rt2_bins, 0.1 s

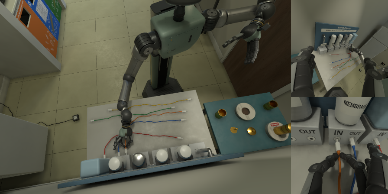R 538 -614 51, 67 -40 -63, -32 -92 24, 1, tips 0 -11 145, 23 78 146, 0 7 148, -23 77 145. L 427 127 534, 46 -81 -37, -76 -57 30, 126, tips 0 76 145, 23 -74 147, 0 -74 147, -23 -74 147. Base. Camera 703 -467 1138, -38 12 -92, 40 91 -5

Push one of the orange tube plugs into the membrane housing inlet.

0 132 127 128 128 128 128 255 128 128 128 128 128 128 128 128 128 128 128 128 128 128 128 128 128 128 0 128 128 128 128 128 128 128 128 128 128 128 128 128 128 128
